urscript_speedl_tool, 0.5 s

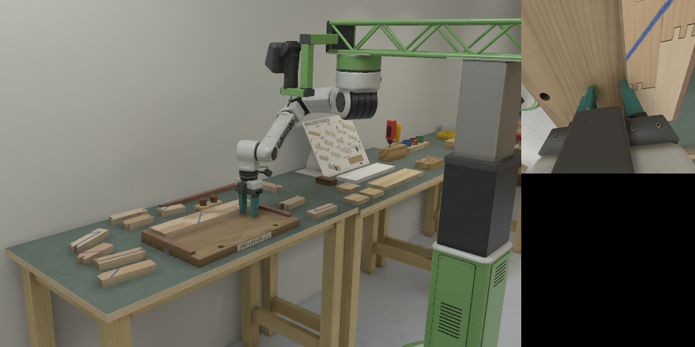R -39 629 1797, 0 100 -1, -74 1 68, 46. Base. Camera 677, 0 26 97, 100 -1 0

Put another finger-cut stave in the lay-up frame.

speedl(in_tool([-0.013, -0.012, -0.066, 0.00, 0.00, 0.00]), a=5)
rq_move(128)
set_base([0.000, 0.000, 0.000])
